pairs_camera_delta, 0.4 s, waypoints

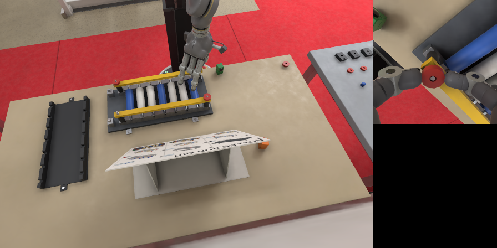R 52 -235 838, 2 47 88, -52 76 -40, 26, tips 0 -28 158, 30 95 176, 0 22 160, -30 94 176. Base. Camera 1594, -3 -44 -90

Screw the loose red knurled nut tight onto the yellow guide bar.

position x=+1 y=+1 z=-1 rotation rx=-5.5 ry=-22.4 rz=-44.1 grip=+6 thumb thumb_x=+0 thumb_y=-3 thumb_z=-1 index index_x=+0 index_y=+0 index_z=+0 middle middle_x=+0 middle_y=+3 middle_z=+0 ring ring_x=+0 ring_y=+0 ring_z=-1 | base forward=+0 left=+0 turn_left=+0.0
